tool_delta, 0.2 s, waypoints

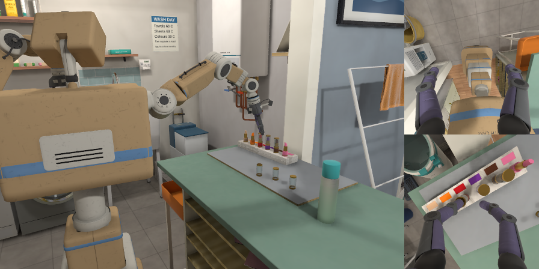R 283 371 1339, 26 96 2, -1 3 -100, 31, tips 0 -24 147, 0 23 146. L -612 217 1228, 0 100 0, 93 0 36, 126, tips 0 75 146, 0 -74 147. Base. Camera 501, -1 27 96, 100 2 0

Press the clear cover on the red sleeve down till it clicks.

R502503497497499499510t500490503i500501500 L500504499500500500500 B500500500
